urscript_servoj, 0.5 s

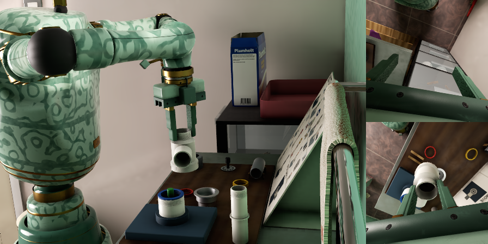R joints 117 59 -105 113 -115 103 -109, 462 -282 189, 1 1 -100, 77 63 1, 40. L joints 104 53 -96 135 123 -105 115, 364 191 153, 0 0 -100, 0 100 0, 110. Torso joints 270. Base. Camera 634 -1375 514, -15 95 -26, 99 14 -6
servoj([2.0438, 1.0334, -1.8354, 1.9786, -1.9988, 1.7964, -1.8969]) # right
rq_move(163) # right
servoj([1.8176, 0.9231, -1.6670, 2.3612, 2.1397, -1.8251, 2.0107]) # left
rq_move(0) # left
set_torso([0.270])
set_base([0.000, 0.000, 0.0000])

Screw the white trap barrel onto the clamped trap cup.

servoj([2.1316, 1.2726, -1.8688, 1.9183, -2.0829, 1.9465, -1.8548]) # right
rq_move(183) # right
set_base([0.000, 0.000, -0.0001])
